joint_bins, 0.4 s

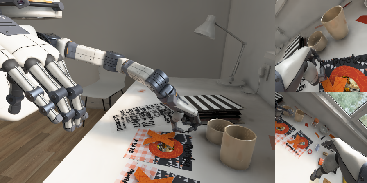R joints 92 75 -59 124 -98 92 -133, 400 -250 1020, 0 1 -100, 100 0 0, 96, tips 15 -12 123, 21 106 124, 4 106 125, -13 107 122, -28 104 102. L joints 73 16 -81 58 39 -70 71, 622 112 777, -1 1 -100, -93 -37 1, 11, tips 17 -28 107, 17 -65 108, 6 -44 67, -10 -42 59, -21 -41 54. Torso joints 478. Camera 595 -440 1132, -24 91 -34, 97 25 -3

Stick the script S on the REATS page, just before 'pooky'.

128 128 128 128 128 128 128 255 128 128 128 128 128 128 128 128 128 128 128 128 128 128 128 125 118 128 107 127 141 120 0 128 128 128 128 128 128 128 127 127 128 127 127 128 127 127 128
